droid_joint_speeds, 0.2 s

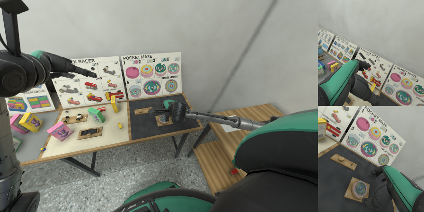R joints 24 58 -48 125 8 -74 80, 450 -227 851, 15 -1 -99, 94 -31 14, 66, tips 15 7 124, 24 88 125, 7 87 125, -10 41 66, -21 39 59. L joints 38 15 -23 134 6 -99 88, 499 78 1162, 51 -59 -62, -78 -62 -6, 96, tips 15 12 123, 21 -106 124, 4 -106 125, -13 -107 122, -28 -104 102. Torso joints 293. Camera 109 -31 1347, 61 -27 -74, -38 -93 3

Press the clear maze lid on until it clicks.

[-0.48, 0.52, 0.09, 0.78, -0.81, -0.02, 0.70, 0.24, 0.000, 0.000, 0.000, 0.000, 0.000, 0.000, 0.000, 0.000, 0.000, 0.000, 0.000, 0.000, 0.000, 0.000, 0.000, 0.00, 0.00, 0.00, -0.01, 0.00, 0.01, 0.00, 0.00, 0.000, 0.000, 0.000, 0.000, 0.000, 0.000, 0.000, 0.000, 0.000, 0.000, 0.000, 0.000, 0.000, 0.000, 0.000, 0.000]
